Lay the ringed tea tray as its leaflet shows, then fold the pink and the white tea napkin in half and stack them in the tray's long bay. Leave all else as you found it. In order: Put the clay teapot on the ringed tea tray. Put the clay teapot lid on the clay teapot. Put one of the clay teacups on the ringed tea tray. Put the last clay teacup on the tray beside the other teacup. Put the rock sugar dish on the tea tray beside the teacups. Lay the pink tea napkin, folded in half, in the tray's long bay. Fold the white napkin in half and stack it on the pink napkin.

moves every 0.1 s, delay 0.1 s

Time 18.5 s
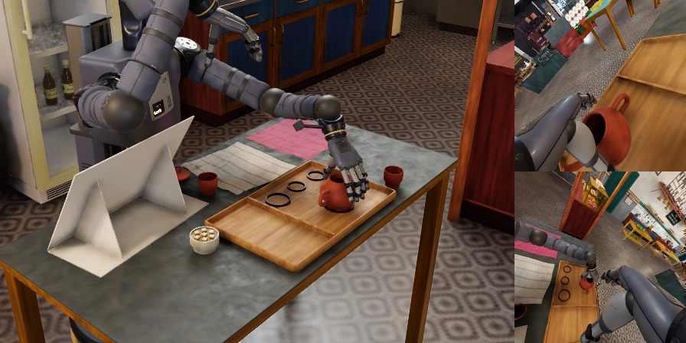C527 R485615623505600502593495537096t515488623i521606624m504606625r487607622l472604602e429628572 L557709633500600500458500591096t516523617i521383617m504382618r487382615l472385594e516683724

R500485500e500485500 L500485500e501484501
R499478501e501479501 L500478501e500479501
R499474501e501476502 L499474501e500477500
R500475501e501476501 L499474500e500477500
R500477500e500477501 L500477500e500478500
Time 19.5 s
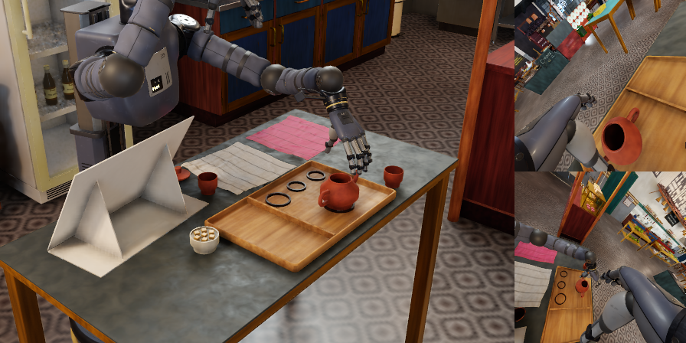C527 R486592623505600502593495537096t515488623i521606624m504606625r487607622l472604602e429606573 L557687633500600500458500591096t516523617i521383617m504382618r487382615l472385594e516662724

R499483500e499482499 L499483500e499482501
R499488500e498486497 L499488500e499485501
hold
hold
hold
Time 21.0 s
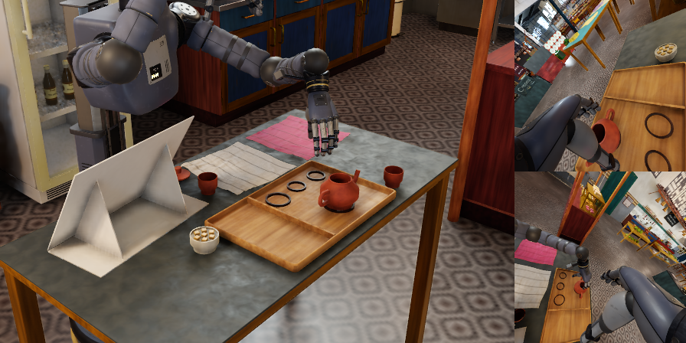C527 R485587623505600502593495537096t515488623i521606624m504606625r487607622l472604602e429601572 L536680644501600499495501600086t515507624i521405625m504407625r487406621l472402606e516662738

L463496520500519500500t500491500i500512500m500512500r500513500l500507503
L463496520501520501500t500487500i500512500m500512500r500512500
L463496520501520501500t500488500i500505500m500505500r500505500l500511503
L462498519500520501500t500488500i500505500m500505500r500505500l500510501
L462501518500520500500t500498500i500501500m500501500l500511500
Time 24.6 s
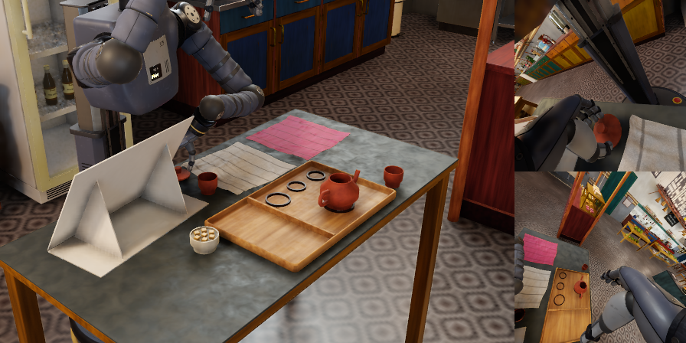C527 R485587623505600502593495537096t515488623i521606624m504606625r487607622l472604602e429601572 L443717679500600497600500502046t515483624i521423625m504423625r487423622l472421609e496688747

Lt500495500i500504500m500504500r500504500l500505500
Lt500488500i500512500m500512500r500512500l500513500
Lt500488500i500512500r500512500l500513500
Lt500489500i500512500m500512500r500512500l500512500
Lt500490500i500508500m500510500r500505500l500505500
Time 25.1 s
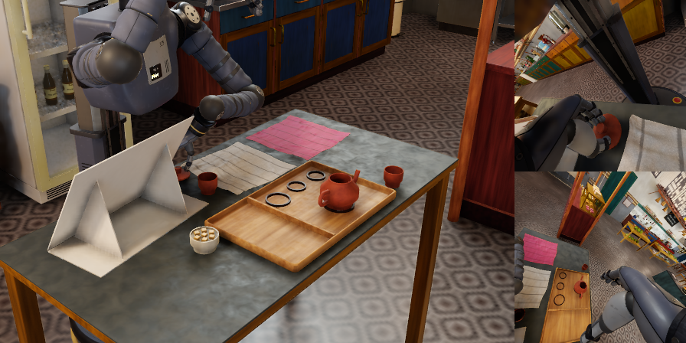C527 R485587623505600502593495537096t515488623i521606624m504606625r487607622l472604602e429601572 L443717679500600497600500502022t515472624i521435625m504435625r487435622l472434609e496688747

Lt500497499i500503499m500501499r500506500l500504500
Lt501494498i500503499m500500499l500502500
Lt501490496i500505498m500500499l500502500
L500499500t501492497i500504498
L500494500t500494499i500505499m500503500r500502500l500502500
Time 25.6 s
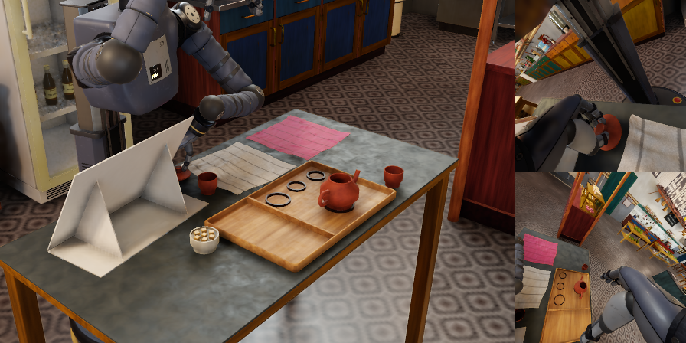C527 R485587623505600502593495537096t515488623i521606624m504606625r487607622l472604602e429601572 L443717679500600497600500502013t515465623i521438625m504437625r487441622l472439609e496688747

L500488500t500496499m500504499l500502500
L499481500
L499477500t501493499i500506499r500502500l500502500
L500480500t501491498m500503499
L500485500t501490497i499506498m500504499
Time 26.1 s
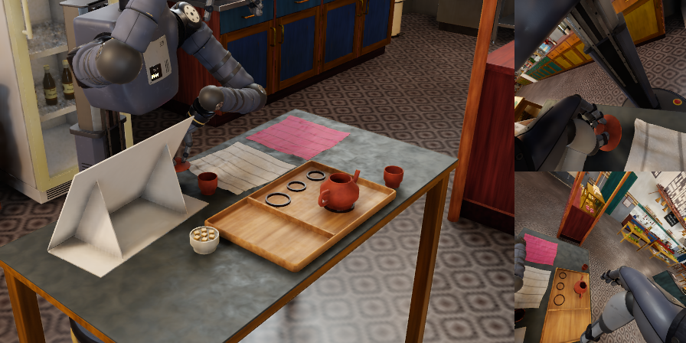C527 R485587623505600502593495537096t515488623i521606624m504606625r487607622l472604602e429601572 L443708679500600497600500502012t515466624i521440626m504439625r487444622l472442609e499686744

L500492500t501488496i499507497
Lt501489496m500504498
Lt501488496i500509497m501506498r500502500l500502500
hold
hold
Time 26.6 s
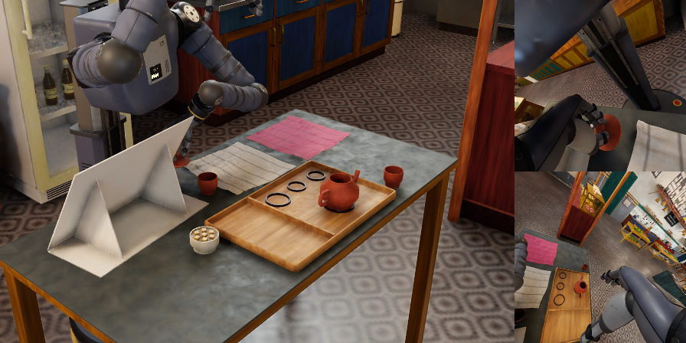C527 R485587623505600502593495537096t515488623i521606624m504606625r487607622l472604602e429601572 L443706679500600497600500502011t515466624i521440625m504439625r487445622l472443609e499685743

hold
hold
L500501500
hold
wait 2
L508497497500498500500
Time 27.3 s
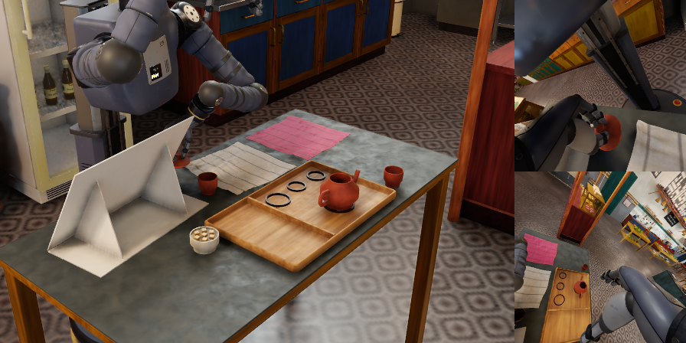C527 R485587623505600502593495537096t515488623i521606624m504606625r487607622l472604602e429601572 L443706679500600497600500502011t515466624i522440625m504439625r487446622l472444609e499685743

L517493494500495500500
L529490491500491500500
L538487488499488500500
L544485485499486500500
L546484485500485500500
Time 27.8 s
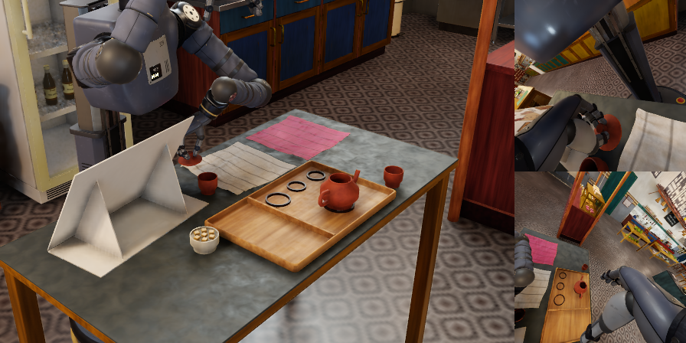C527 R485587623505600502593495537096t515488623i521606624m504606625r487607622l472604602e429601572 L457701674500600496599500517011t515466624i522440625m504439625r487446622l472444609e504680746

L547483485500486500500
L547484484499486500500
L547484484499485500500t502488497i499508498m500507497
L547484485499485500500
L547483485499486500500
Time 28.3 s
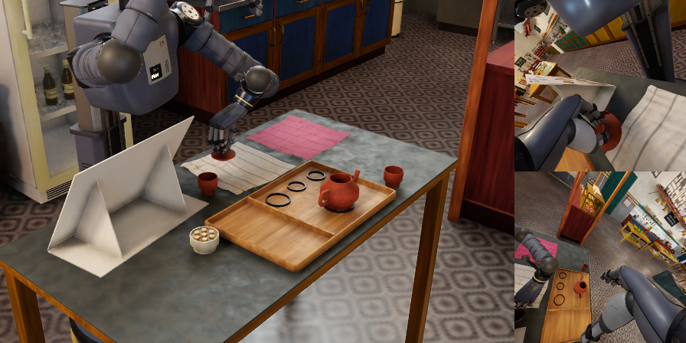C527 R485587623505600502593495537096t515488623i521606624m504606625r487607622l472604602e429601572 L482693665500600496590501543011t516466624i521440625m504440625r487446622l472444609e510673747

L547484484499486500500
L546485484499485500500
L546487484500484500500
L547489483499484500500
L548491481499484499500
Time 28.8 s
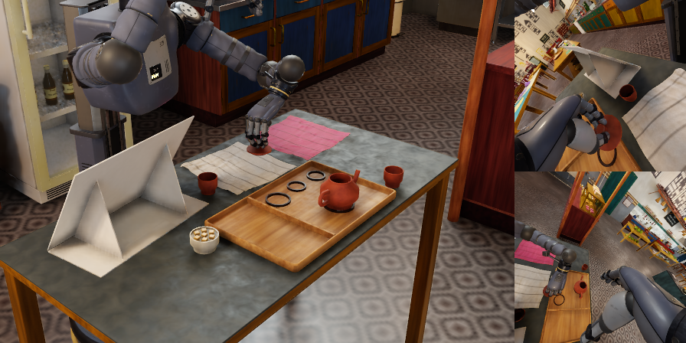C527 R485587623505600502593495537096t515488623i521606624m504606625r487607622l472604602e429601572 L508685656501600495575503567011t516466624i521440625m504440625r487446622l472444609e514666743

L548494481499484499500
L547497480499484499500
L547501479499483499500
L547503478499482499500
L546504478498482499500
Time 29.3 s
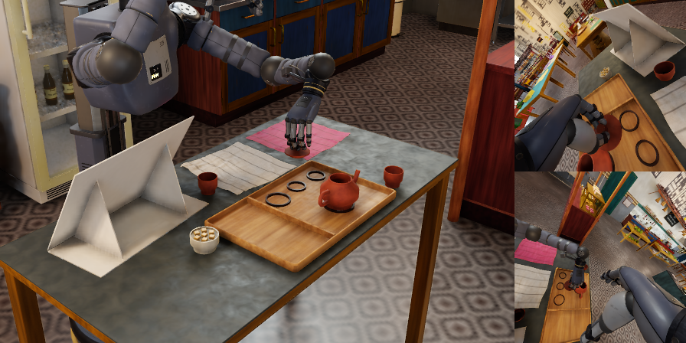C527 R485587623505600502593495537096t515488623i521606624m504606625r487607622l472604602e429601572 L534683645503600494551504586011t516466624i521440625m504440625r487446622l472444609e516659734

L545505478498483499500t500488496
L543508480499484499500
L538510482499485499500
L525513488499490499500
L511515494499496499500
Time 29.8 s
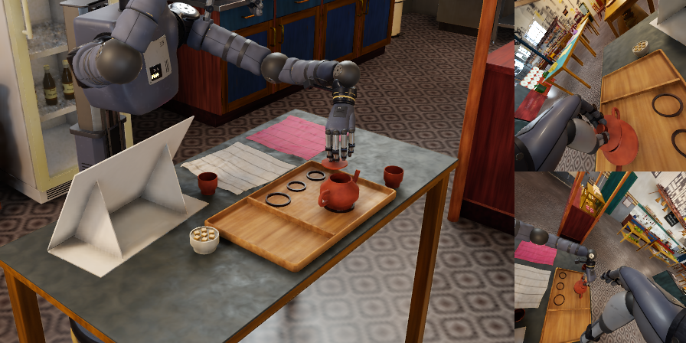C527 R485587623505600502593495537096t515488623i521606624m504606625r487607622l472604602e429601572 L556687635504600493524505597011t516467624i521441625m504440625r487446622l472444609e516654722

L503510498t500490497i499506498m500505497
Lt500491497i499505498
Lt500492497m500504498
hold
Lt500491498
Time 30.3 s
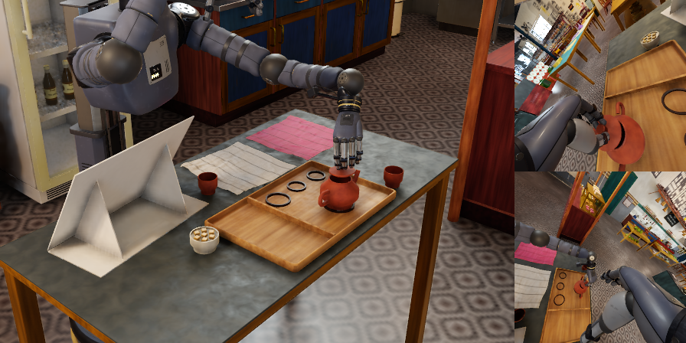C527 R485587623505600502593495537096t515488623i521606624m504606625r487607622l472604602e429601572 L558691634505600493522506597012t515467624i521441625m504440624r487446622l472444609e515654721

L500502500502500501500
L500505500504500503500
L499507500504500503500
L500508500504500503500
L500509500
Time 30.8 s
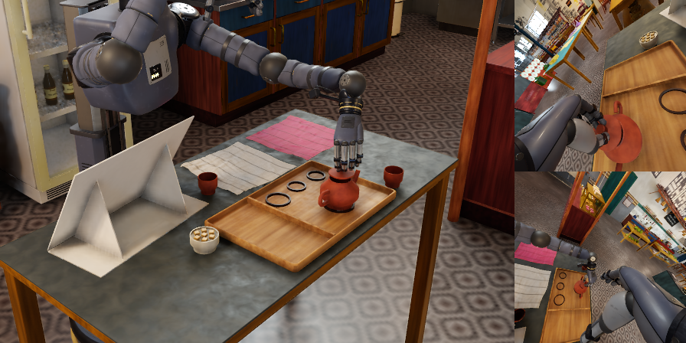C527 R485587623505600502593495537096t515488623i521606624m504606625r487607622l472604602e429601572 L557693634502600498522502598012t515467624i521441625m504440624r487446622l472444609e515652717

L500509500
L500507501
hold
Lt500489496
Lt500487496i500506498m501505498
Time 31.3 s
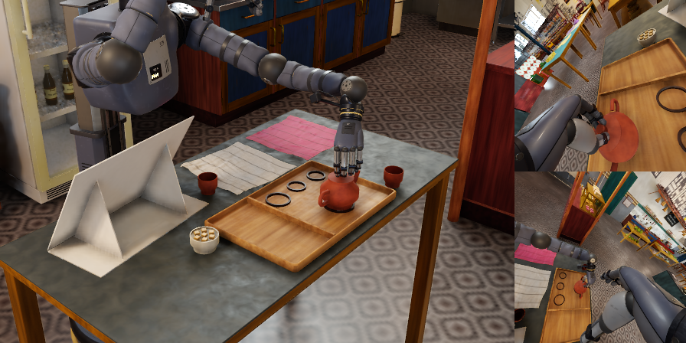C527 R485587623505600502593495537096t515488623i521606624m504606625r487607622l472604602e429601572 L557696634501600499522501598012t515467624i521441625m504440625r487446622l472444609e514653716

Lt500490497i500505499m501504499
Lt500497500i500502500m500501500
Lt500501500i500499500m499499500r500499500l500499500
Lt500503500i500498500m499498500r500497500l500497500
Lt500504500i500496500m500497500r500496500l500496500
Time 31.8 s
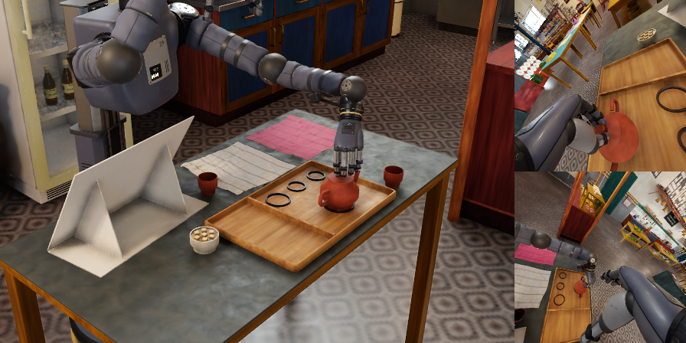C527 R485587623505600502593495537096t515488623i521606624m504606625r487607622l472604602e429601572 L557696634501600499522501598015t515469624i521439625m503439625r487445622l472443609e514653716

Lt500504500i500495500m500496500r500495500l500495500
Lt500510500i500489500m500489500r500483500l498485500
Ll500485500
hold
Lm501498500l502495500
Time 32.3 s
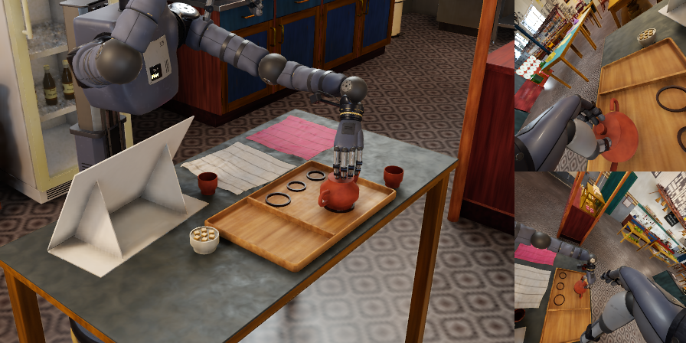C527 R485587623505600502593495537096t515488623i521606624m504606625r487607622l472604602e429601572 L557697634500600499522501598036t515479624i521428625m503428625r487428622l472426609e514653716

Ll501498500
hold
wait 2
L499491500500499500500
L500481500500498500500t500504500i500496500m500496500r500496500l500496500
L502471501500494500500t500512500i500487500m500487500r500488500l500488500
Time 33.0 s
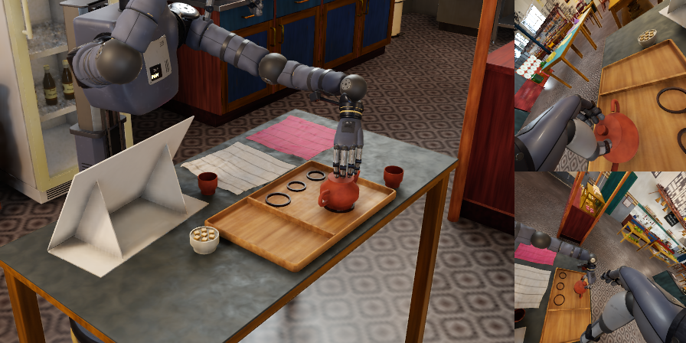C527 R485587623505600502593495537096t515488623i521606624m504606625r487607622l472604602e429601572 L557693634501600499520501598039t515480624i521427626m504427625r487426622l473424609e515652717

L505470504500489500500t500520500i500480500m500479500r500480500l500481498
L513483511499485500500t500519500i500481500m500481500r500481500l500483497
L522501517499483500500
L528511520499481500500
L529513520499481500500e503504518
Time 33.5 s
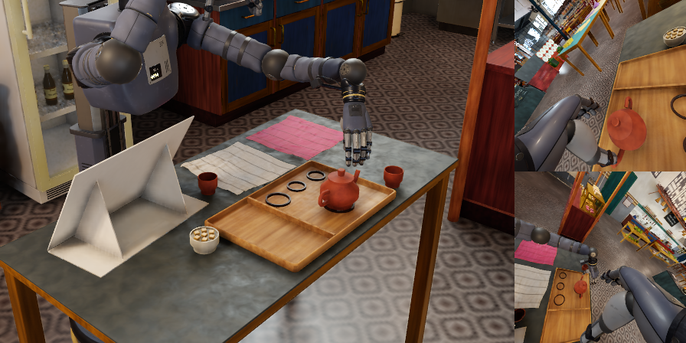C527 R485587623505600502593495537096t515488623i521606624m504606625r487607622l472604602e429601572 L566687640501600498493502600083t515502624i521404626m504404625r487404622l472403606e517652725

L528513520499482500500
L527512520499482500500
L527513521499481500500
L528513521499481499500
L528513521499482499500
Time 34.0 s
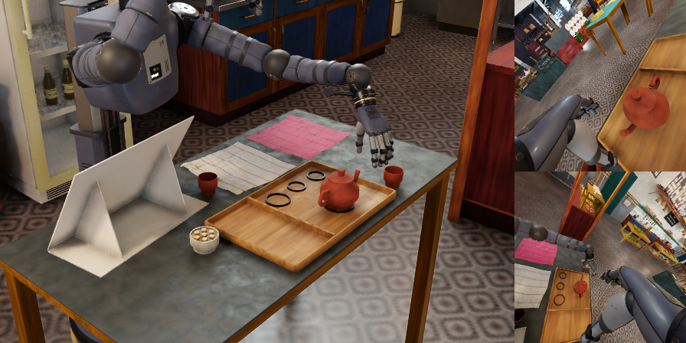C527 R485587623505600502593495537096t515488623i521606624m504606625r487607622l472604602e429600572 L581694651502600497459504591083t515502624i521404626m504404625r487404622l472403606e518655732

L528513520499482500500
L528512520500481500500
L527512520500481499500
L526511519500483499500
L524511518499484499500
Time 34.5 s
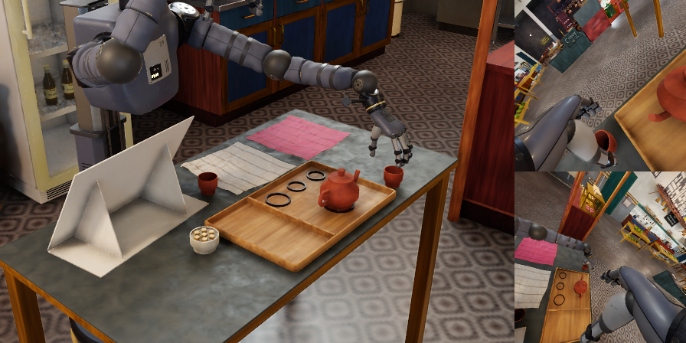C527 R485587623505600502593495537096t515488623i521606624m504606625r487607622l472604602e429600572 L596701662503600497431504572083t515502624i521404626m504404625r487404622l472403606e518655733

L518508513499488499500
L512506508500492499500
L506502503
hold
hold
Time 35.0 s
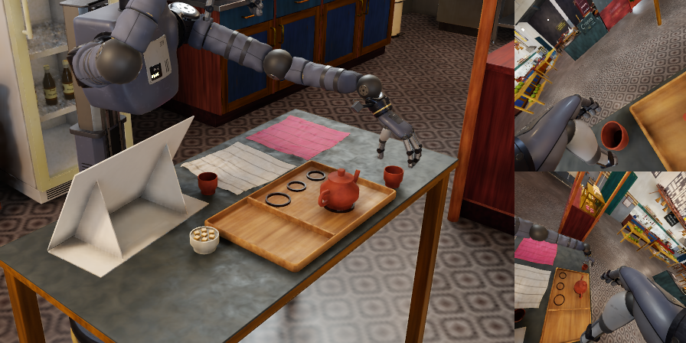C527 R485587623505600502593495537096t515488623i521606624m504606625r487607622l472604602e429600572 L602703666504600496422506562083t515502624i521404626m504404625r487404622l472403606e518654731

hold
L500506501500499500500
L499513500
L499520499
L500523499
L500520499
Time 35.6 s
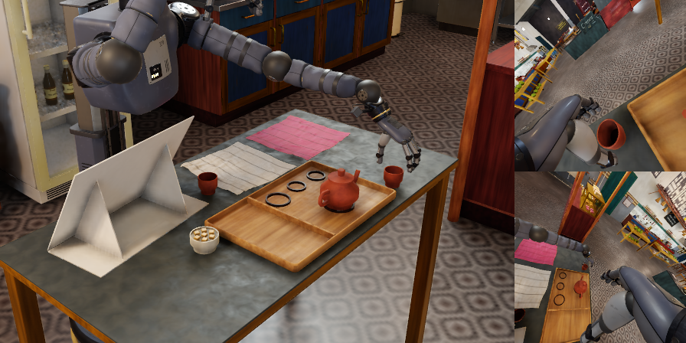C527 R485587623505600502593495537096t515488623i521606624m504606625r487607622l472604602e429600572 L602710666504600496421506562083t515502624i521404626m504404625r487404622l472403606e517656728

L499514499
L499507500
hold
hold
Lt500496500i500503500m500504500r500504500l500503501
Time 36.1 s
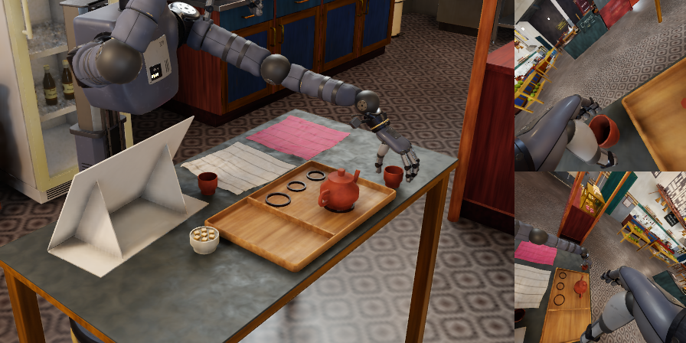C527 R485587623505600502593495537096t515488623i521606624m504606625r487607622l472604602e429600572 L602715666504600496421506562083t515502624i521404626m504404625r487404622l472403606e516656727

Lt500488500i500511500m500512500r500512500l500511503
Lm500512500l500509503
Lt500489500i500510500m500512500r500512500l500510502
Lt500490500i500511500m500510500r500510500l500506500
Lt500492500i500504500m500505500r500505500
Lt500502500i500504500m500504500r500504500l500503500
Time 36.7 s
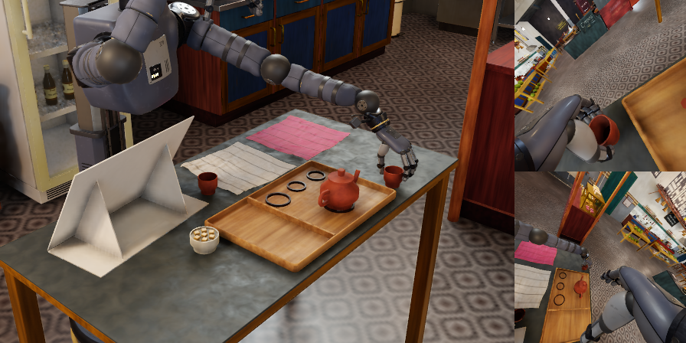C527 R485587623505600502593495537096t515488623i521606624m504606625r487607622l472604602e429600572 L602715666504600496421506562052t515487625i521420626m504421625r487421622l473417609e516656727

Lt500499500m500501500r500504500l500506500
Lt501493499i500504499m500503499
Lt501485498i500506499
L500499500i500506499m500503499
L500494500t500486498i500509499m500506499r500503500l500503500
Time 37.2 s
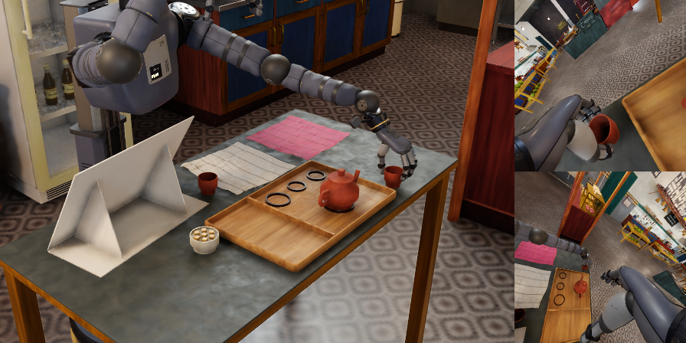C527 R485587623505600502593495537096t515488623i521606624m504606625r487607622l472604602e429600572 L602715666504600496421506562050t515486624i521421625m504421625r487425622l473424609e516656727

L500487500m500507499
L500480500i499510499
L500476500i499509499
L500479501
L500485500
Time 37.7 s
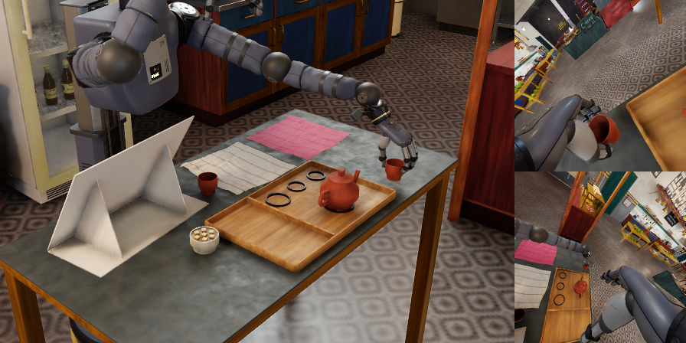C527 R485587623505600502593495537096t515488623i521606624m504606625r487607622l472604602e429600572 L602707665505600496421506562049t515486624i521422625m504422625r487428622l472426609e518655730

L500492500
hold
hold
hold
L492500501
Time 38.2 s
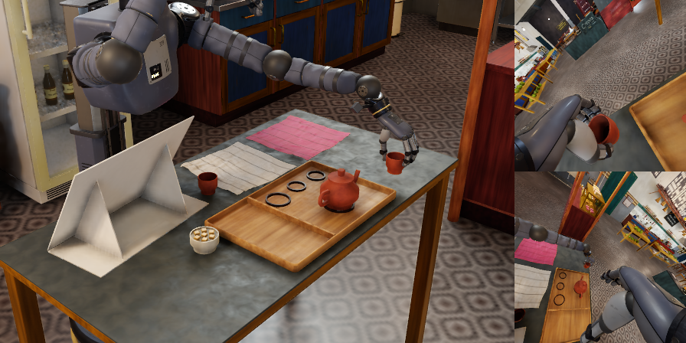C527 R485587623505600502593495537096t515488623i521606624m504606625r487607622l472604602e429600572 L602704666504600496421506562049t515486624i521422625m504422625r487428622l472426609e518654731

L482500503e500512525
L470500506
L460499508
L453499509
L451499508
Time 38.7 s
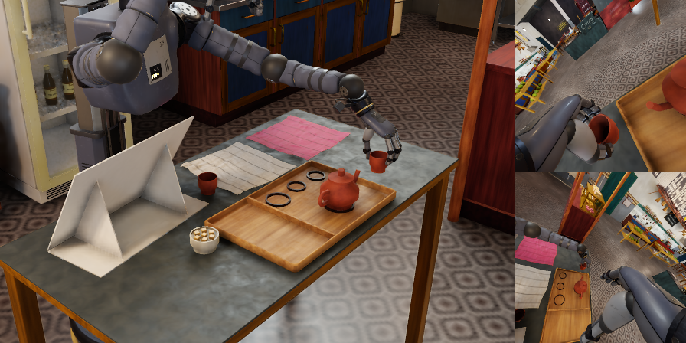C527 R485587623505600502593495537096t515488623i521606624m504606625r487607622l472604602e429601572 L585704669505600496421506562049t515486624i521422625m504422625r487428622l472426609e515664749

L450499508
L450499508
L450499508
L451500507e490507524
L453501507
